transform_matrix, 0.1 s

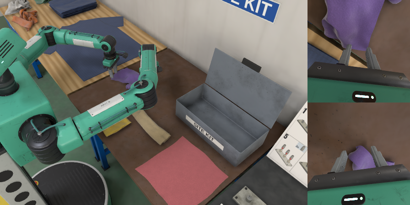R 711 -3 41, -1 0 -100, -99 -17 1, 60. L 598 204 32, 1 0 -100, -87 -49 -1, 37. Base. Camera 48 -903 1012, 42 56 -71, 78 -62 -2
right matrix: 0.165 -0.986 -0.006 0.711 -0.986 -0.165 0.001 -0.003 -0.002 0.005 -1.000 0.041; gripper: 0.060
left matrix: 0.490 -0.872 0.009 0.598 -0.872 -0.490 0.000 0.204 0.005 -0.008 -1.000 0.032; gripper: 0.037
base: 0.000 0.000 0.000

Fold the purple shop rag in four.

right matrix: 0.179 -0.984 -0.007 0.712 -0.984 -0.179 0.000 -0.003 -0.001 0.007 -1.000 0.025
left matrix: 0.488 -0.873 0.010 0.598 -0.873 -0.488 0.001 0.204 0.004 -0.009 -1.000 0.023
